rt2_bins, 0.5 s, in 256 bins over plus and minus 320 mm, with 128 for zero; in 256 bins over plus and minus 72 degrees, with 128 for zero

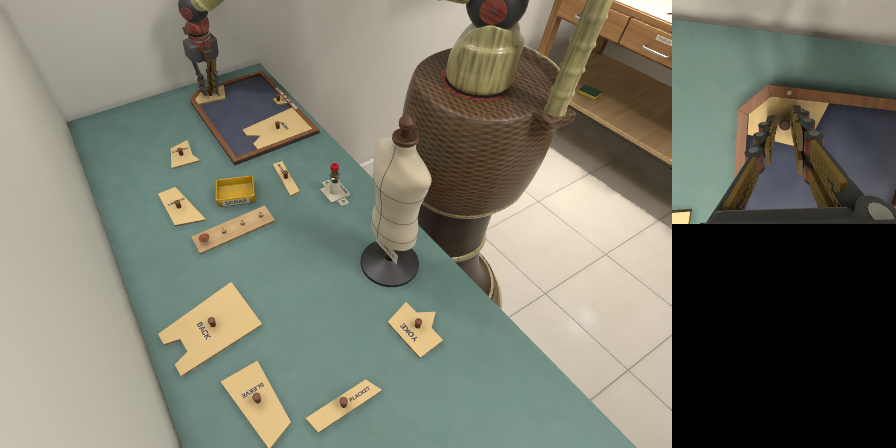R 577 -646 40, 3 -14 -99, -97 -23 0, 20. Base. Camera 790 725 852, -29 -59 -75, -89 45 -1

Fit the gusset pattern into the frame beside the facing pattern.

0 128 129 133 128 128 128 209 128 128 128
